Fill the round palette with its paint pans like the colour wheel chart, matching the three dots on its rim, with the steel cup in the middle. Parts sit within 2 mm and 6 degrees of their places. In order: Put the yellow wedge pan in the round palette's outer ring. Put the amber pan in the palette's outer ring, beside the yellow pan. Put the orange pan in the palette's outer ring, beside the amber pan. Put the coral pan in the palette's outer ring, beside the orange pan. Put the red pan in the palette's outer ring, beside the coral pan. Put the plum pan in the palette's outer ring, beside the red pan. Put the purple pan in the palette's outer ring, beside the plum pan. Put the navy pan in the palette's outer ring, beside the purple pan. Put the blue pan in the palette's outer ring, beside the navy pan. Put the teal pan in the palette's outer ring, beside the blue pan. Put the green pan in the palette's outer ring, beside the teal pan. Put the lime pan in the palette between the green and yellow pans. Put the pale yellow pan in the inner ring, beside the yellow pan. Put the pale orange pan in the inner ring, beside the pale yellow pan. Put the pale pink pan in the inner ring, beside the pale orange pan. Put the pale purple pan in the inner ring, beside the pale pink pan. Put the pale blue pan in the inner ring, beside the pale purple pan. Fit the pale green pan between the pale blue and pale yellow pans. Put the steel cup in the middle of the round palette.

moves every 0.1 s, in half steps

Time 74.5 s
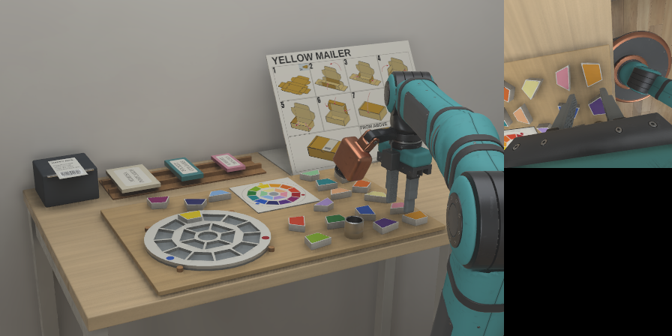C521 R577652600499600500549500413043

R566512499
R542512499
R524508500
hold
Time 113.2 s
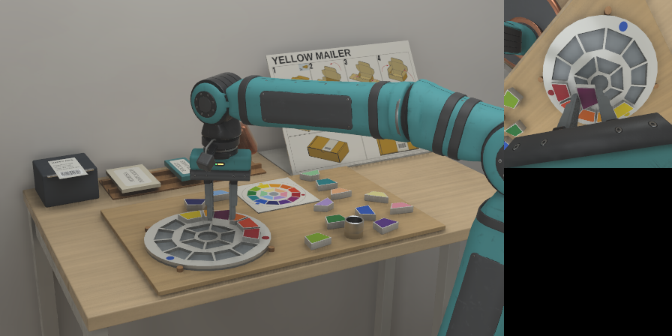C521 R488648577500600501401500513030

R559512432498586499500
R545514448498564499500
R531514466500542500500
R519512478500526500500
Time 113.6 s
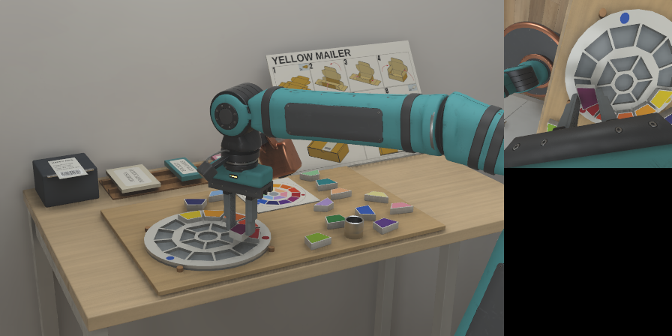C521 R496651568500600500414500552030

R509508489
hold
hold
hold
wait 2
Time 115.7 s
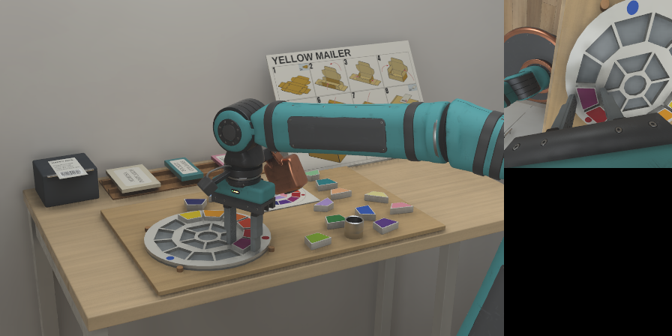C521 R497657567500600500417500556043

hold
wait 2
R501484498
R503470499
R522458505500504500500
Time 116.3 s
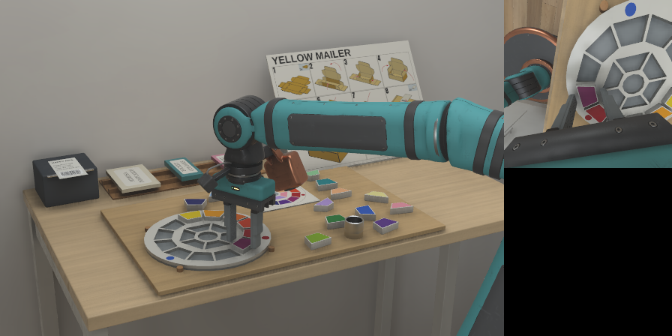C521 R497655567500600500417500556043

R548456515500506500500
R584460529500510500500
R613468537500512500500
R632478543501516498500
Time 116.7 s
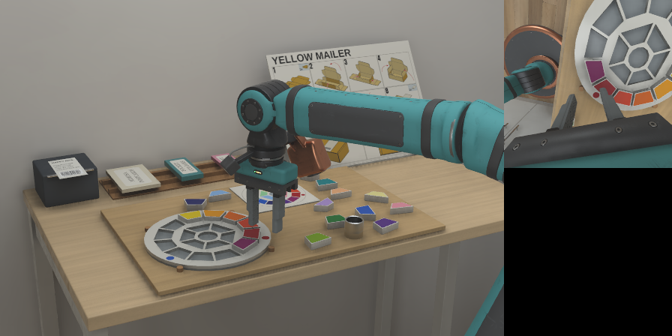C521 R509649571499600499421500561043

R642486546501518498500
R641492548503518499500
R639496547503516499500
R635498545501516498500
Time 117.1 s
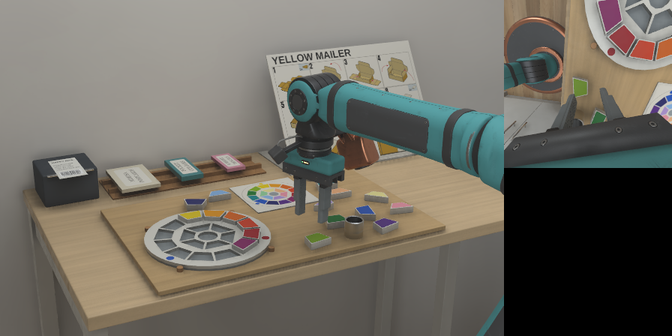C521 R531648579499600500427499568043

R631502545501516498500
R629506544501516498500
R626512545502516496500
R623516544502514496500
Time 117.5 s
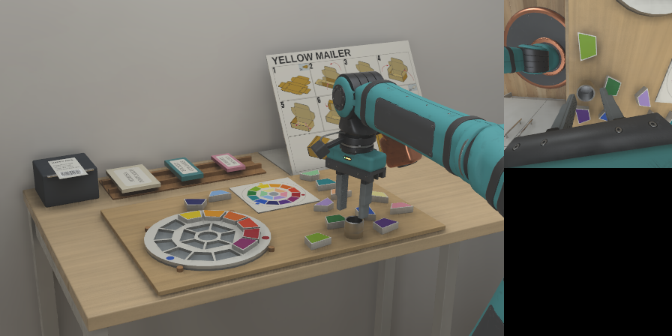C521 R552649586499600499433500574043

R608520537502512496500
R587524530501510498500
R561524521
R536522512501504498500
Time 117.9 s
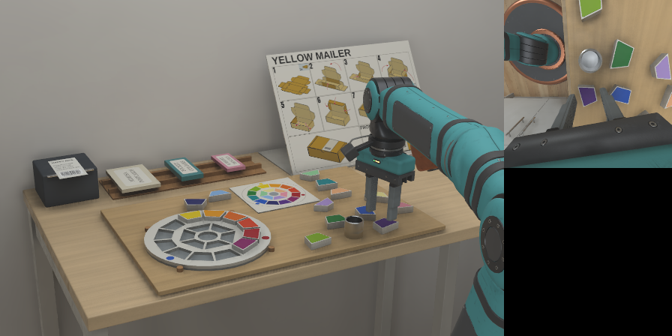C521 R565652590499600500437500577043

R519514506
R507508503
hold
hold
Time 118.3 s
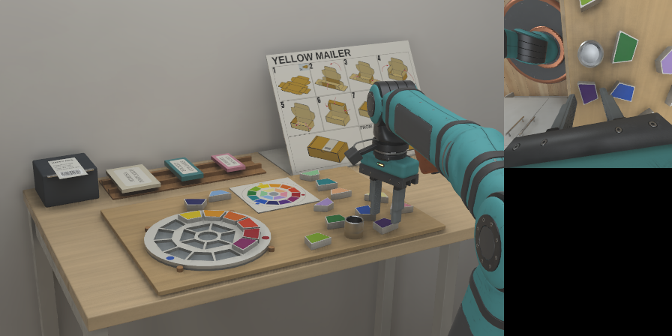C521 R566654591500600500437500578043

hold
R501500498
R500506500
R500514500
R500520500
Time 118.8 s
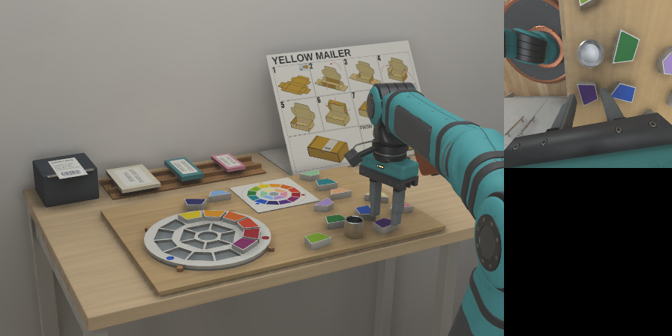C521 R566655591500600500437500578043

R500522500
R500516500
hold
hold
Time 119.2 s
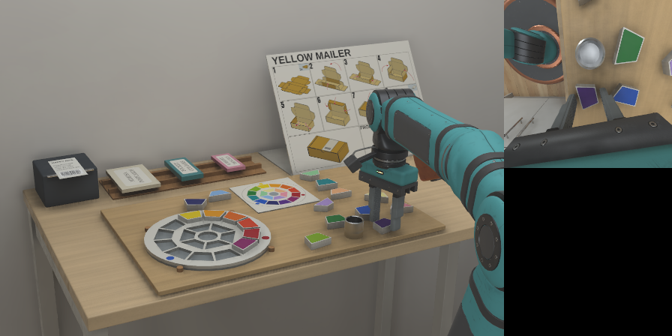C521 R566658591500600500437500578043

R499500497500500500460
R499498497500500500460
R499498497500500500460
hold
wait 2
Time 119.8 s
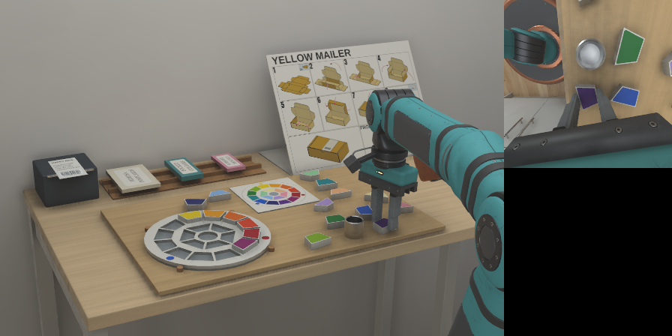C521 R566658591500600500437500578030

R500476500
R498452499
R487434494500502500500
R473432488
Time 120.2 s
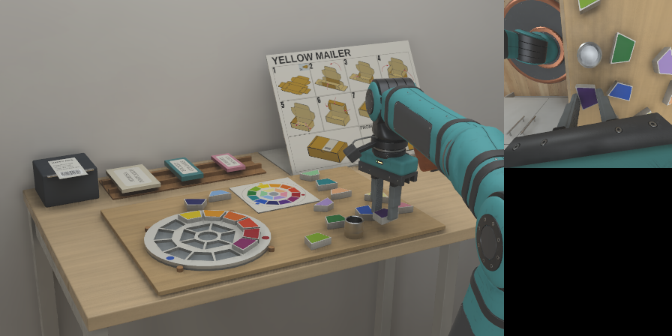C521 R565651591500600500438500578030

R443438475500504500500
R418444463500506500500
R395456455500510500500
R384466450499510502500
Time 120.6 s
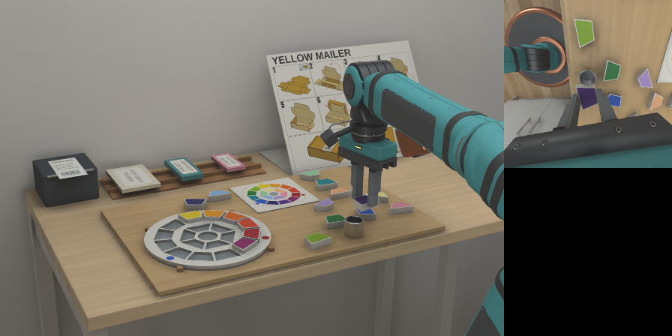C521 R553643586501600501441500580030

R379476448499510502500
R377482447499510502500
R374488448499510502500
R372494447499512502500
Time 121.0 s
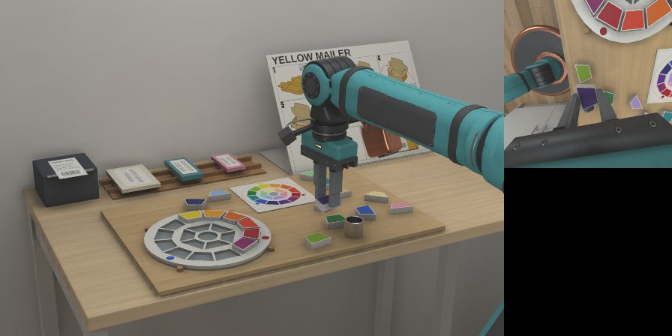C521 R534640578501600501445500584030

R369500446498512504500
R364504441498512504500
R360510440499512502500
R358520441497512501500
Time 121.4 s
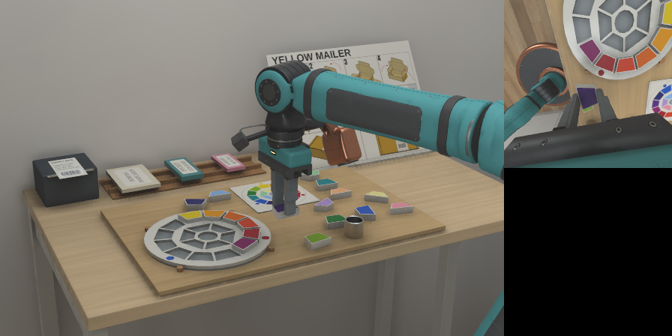C521 R513641569501600501451499587030

R361528443497510501500
R375536446497510501500
R396540454499508502500
R423544466
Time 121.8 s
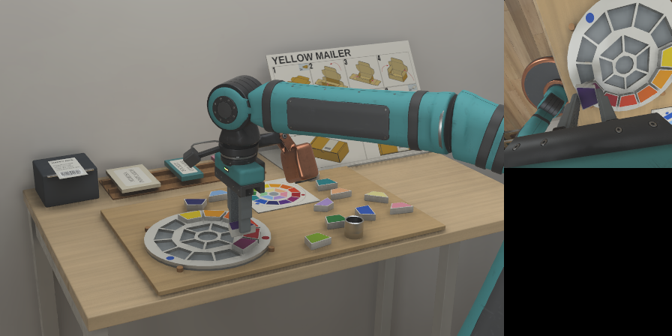C521 R493647562501600500456500590030

R449542477499504502500
R473534488
R488522492
hold
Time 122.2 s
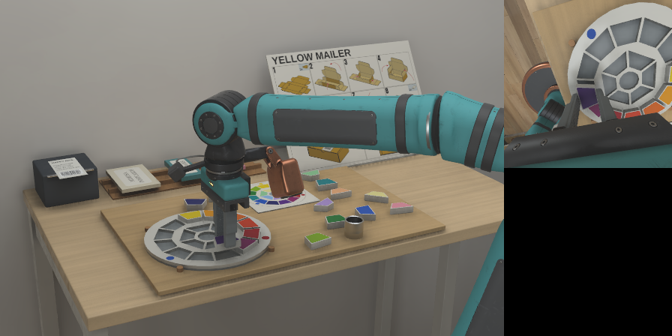C521 R488652560500600500457500590030

R500504496
hold
hold
hold
R501506498
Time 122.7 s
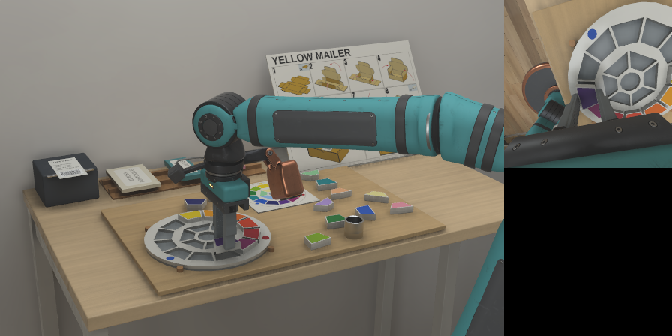C521 R488652560500600500457500590030

R501514498
R501520498
R501520498
R501518498
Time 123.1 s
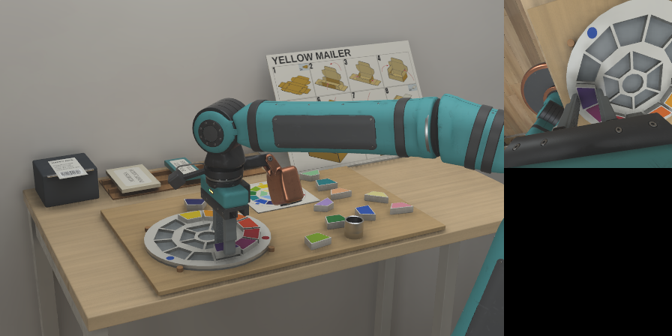C521 R488656560500600500457500590030

R501514498
hold
R501504498
hold
hold
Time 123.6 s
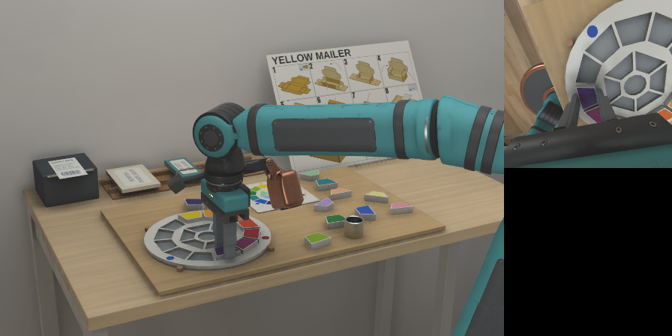C521 R488657560500600500457500590030

R501500498500500500513
hold
hold
R501498498
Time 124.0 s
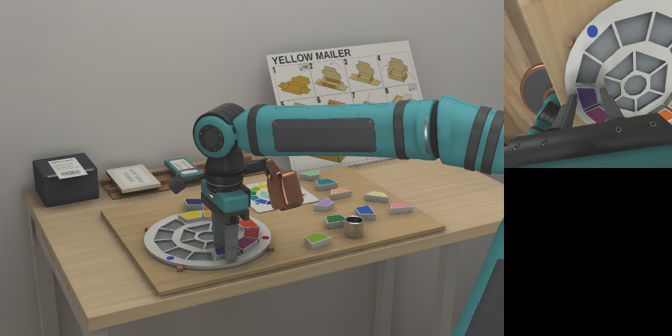C521 R488657560500600500457500590043

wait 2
R501484498
R499472502
R495462522502506501500
R485462548500512500500
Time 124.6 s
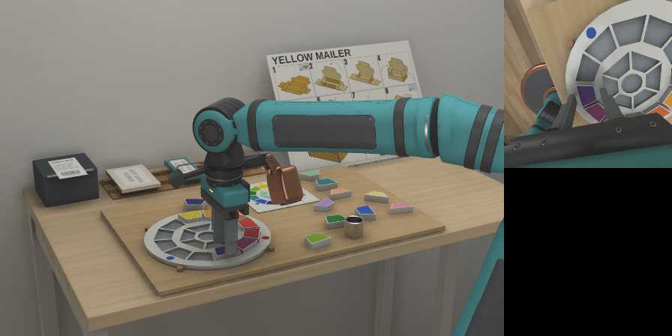C521 R488654561500600500457500590043

R474468583500518500500
R463476613500524500496
R457484636500528500500
R453492650502532501500
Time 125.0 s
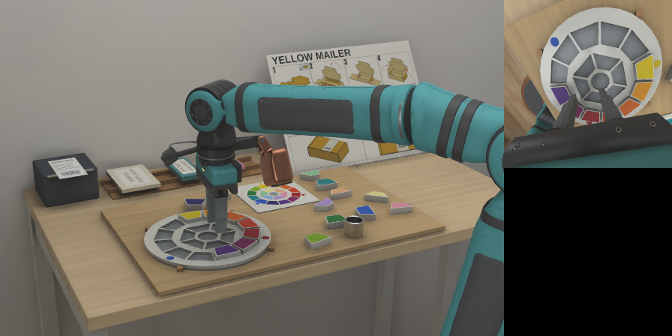C521 R483650576500600499468500595039

R451498658502534501500
R451502660503536499500
R455508649503532499500
R461512632501528498500
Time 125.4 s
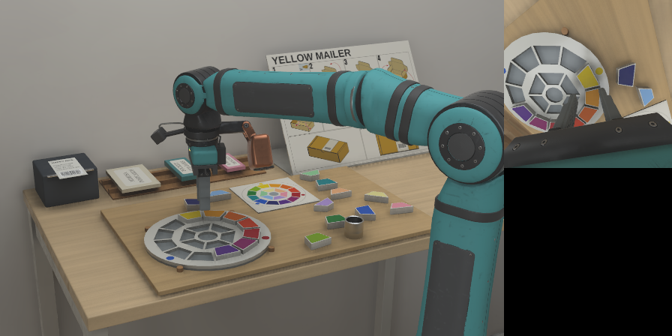C521 R475650601500600500486500599039

R470514602502522501500
R477514575502518501500
R485514548
R492514527
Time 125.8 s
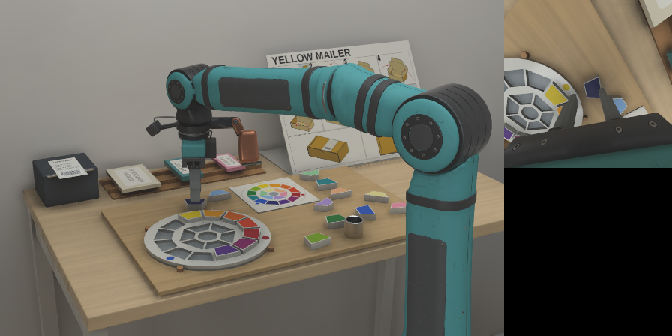C521 R471653615500600500497500600039

hold
R500502504500502500500
hold
R503498499
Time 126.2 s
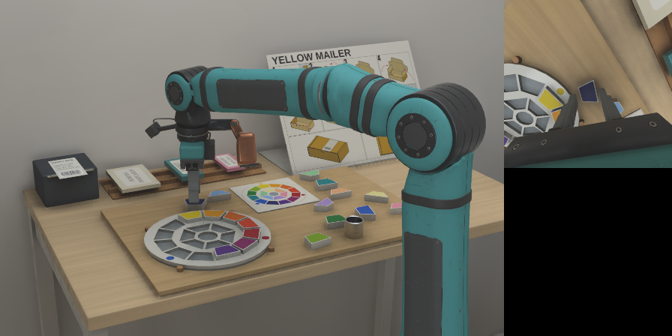C521 R470654617500600500498500600039

hold
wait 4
R503496497
hold
hold
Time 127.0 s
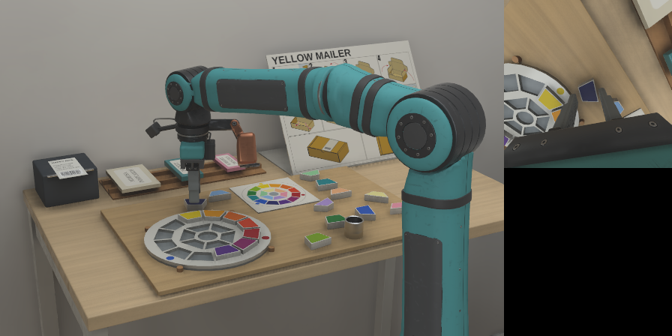C521 R470654617500600500498500600039

R503504499
R503514499
R503520499
R503522499
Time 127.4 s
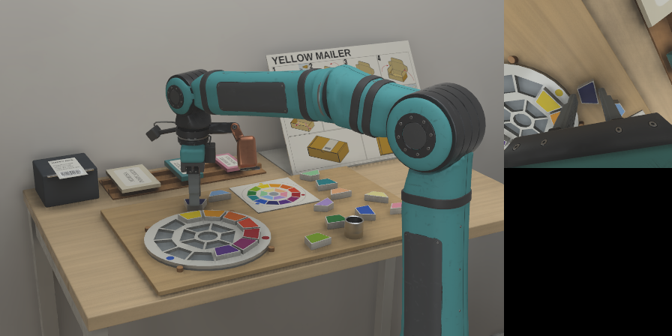C521 R471656617500600500498500600039

hold
hold
R501500498
R501498498500500500460
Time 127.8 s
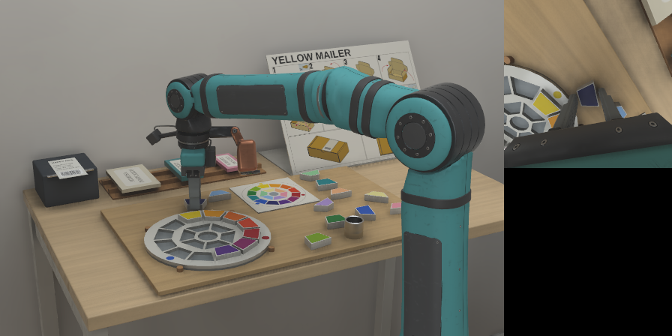C521 R471658617500600500498500600039

hold
hold
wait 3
R503484497
R502470495502496501500
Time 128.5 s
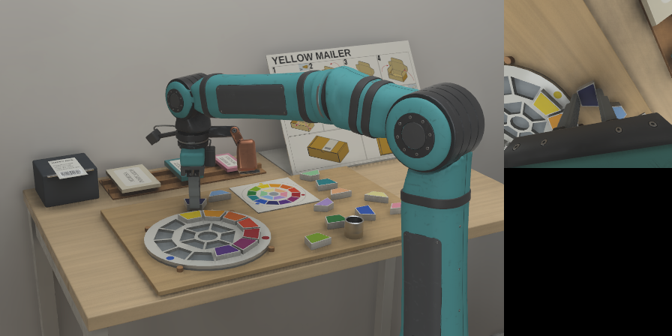C521 R471657617500600500498500600030

R505458485502480501500
R505456469500458500500
R509462451500432500500
R509468436500410500500
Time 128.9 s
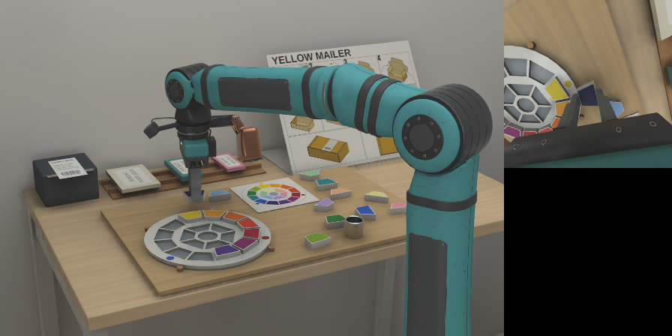C521 R471651613500600500475500597030

R512476424500392500500
R512482415500380500500
R513486412500374500500
R514488410499372502500
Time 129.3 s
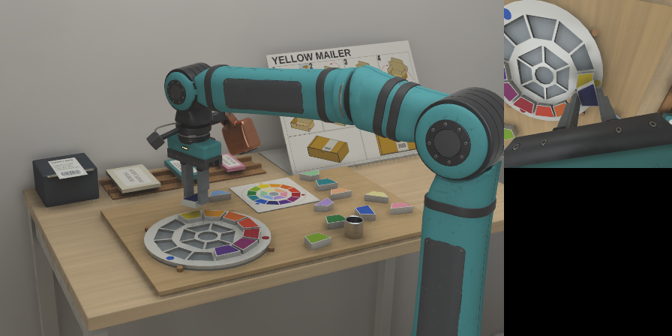C521 R472649600500600501421500562030

R514490410499370502500
R513492412499370502500
R513494412500370500500
R513496412500370500500
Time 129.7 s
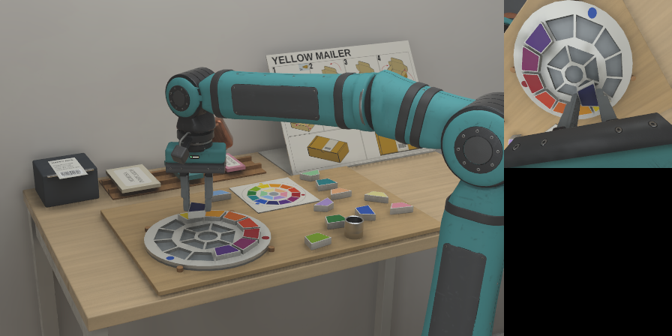C521 R474648586500600500400500495030

R514498410500370500500
R514500410500370500500
R514502410500370500500
R513506412498372499500
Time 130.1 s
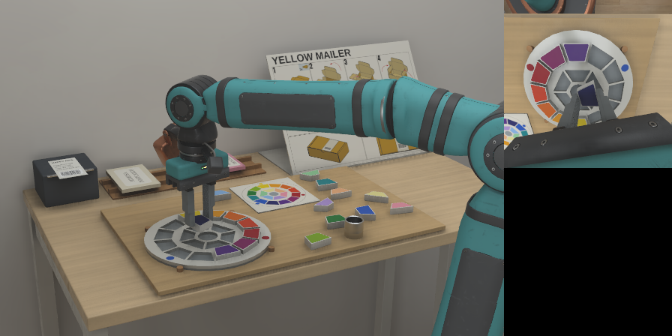C521 R476648572500600501428501430030

R513508418498382499500
R510510428497396501500
R508512442497416501500
R507512455499436502500
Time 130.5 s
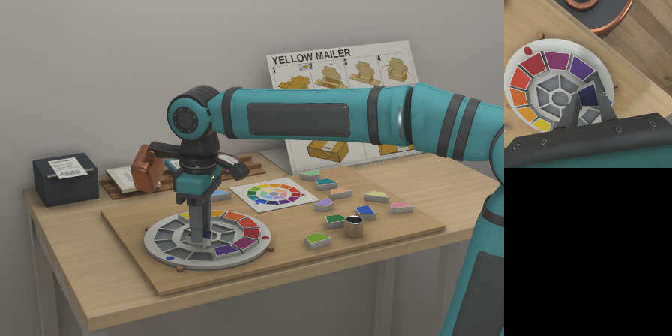C521 R477650561500600500477500403030

R505512469500458500500
R505510480500474500500
R502506490
hold
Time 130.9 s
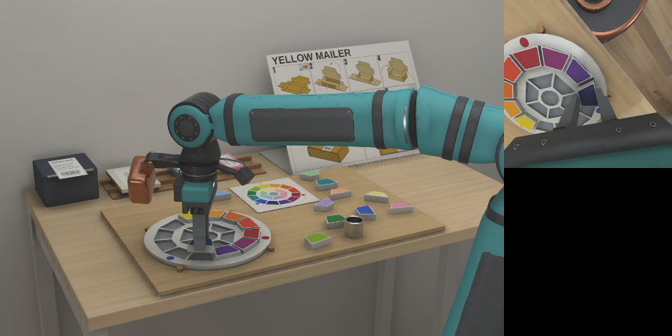C521 R478652558500600500492500400030

hold
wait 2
R501506498
R501514498
R501520498
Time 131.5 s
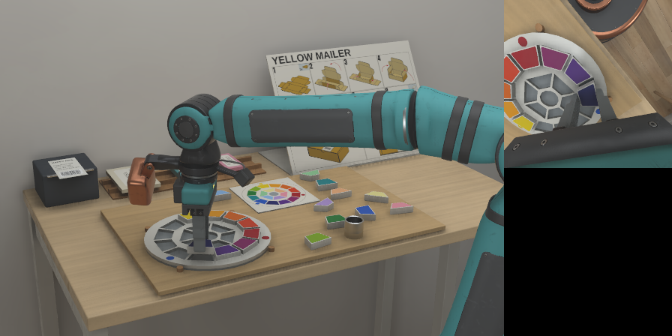C521 R478653558500600500492500400030

R502520496
R502518496
R501514498
hold
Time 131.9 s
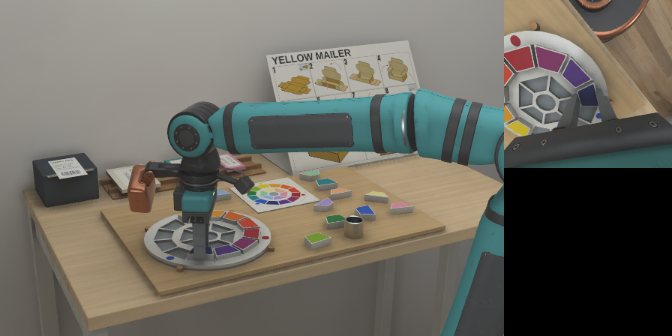C521 R478656558500600500492500400030

hold
hold
hold
R502498496500500500513
hold
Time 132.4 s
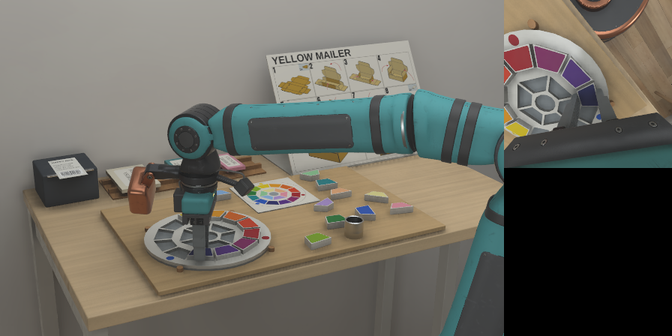C521 R478657558500600500492500400030

hold
R503498499
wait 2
R501484498
R504472500500498500500
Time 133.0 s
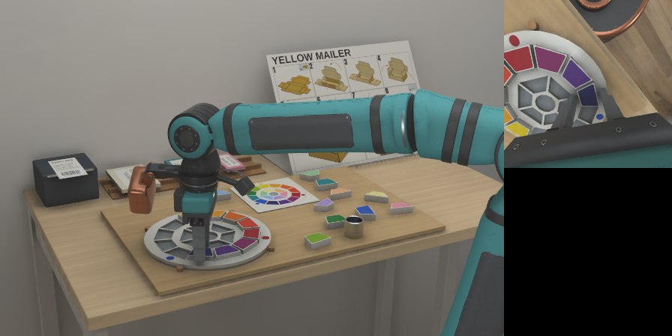C521 R478656558500600500492500400043

R522464510500486500500
R544466524500474500500
R573472542500456500500
R597478557500444500500
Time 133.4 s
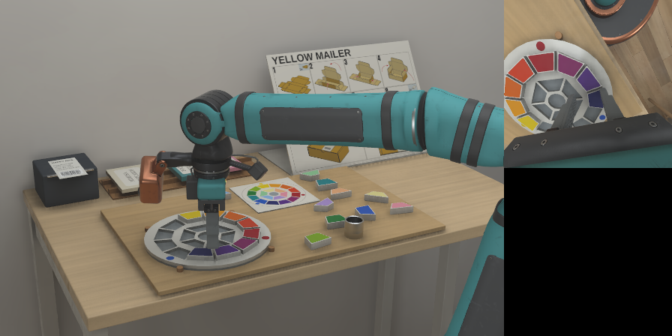C521 R485651562500600500507500400043

R616484569500432500500
R629488575502424501500
R636492578502420501500
R640494580503418499500
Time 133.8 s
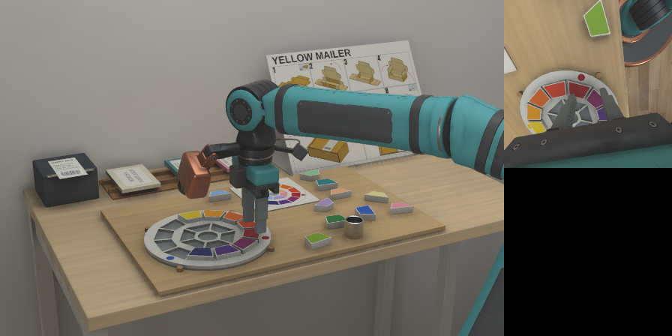C521 R504650574499600500546500411043

R639496582501418498500
R639498582502418496500
R637500581501420498500
R635502580501422498500
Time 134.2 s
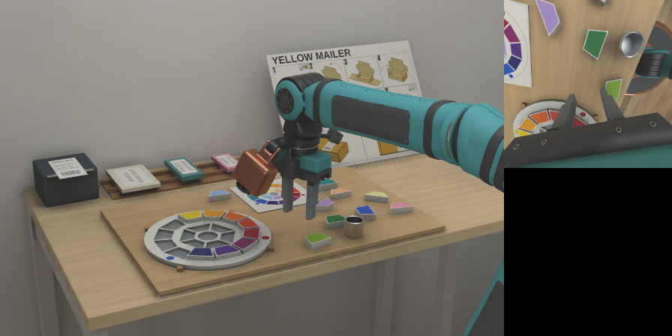C521 R526650587499600499580501440043

R633504579501422498500
R631506578503422497500
R625508573503428497500
R613512566503434497500
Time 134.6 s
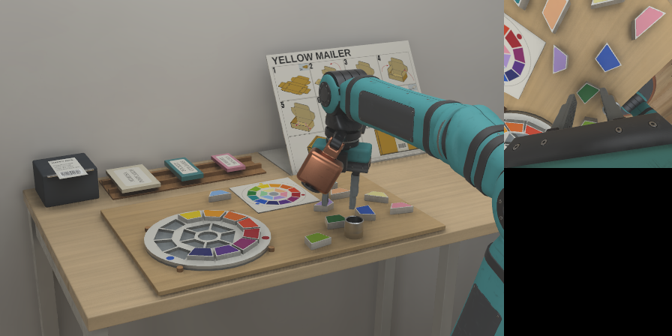C521 R546651599499600500598501478043

R594514555502446496500
R573514543502458496500
R551514529502472496500
R529512518501484498500
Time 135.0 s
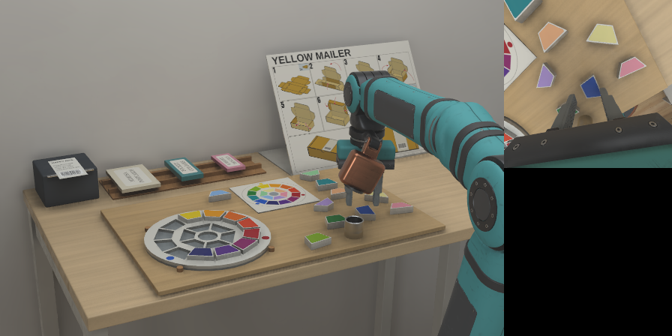C521 R558653605499600500600501501043

R515508507501492498500
R505504502
hold
hold
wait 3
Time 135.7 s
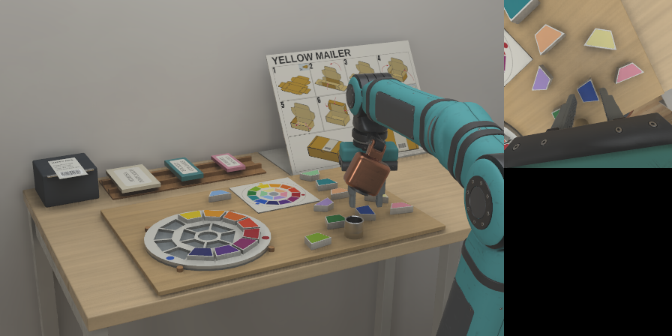C521 R559654606500600500600500503043

hold
R498498499
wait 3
R502506496
R502514496
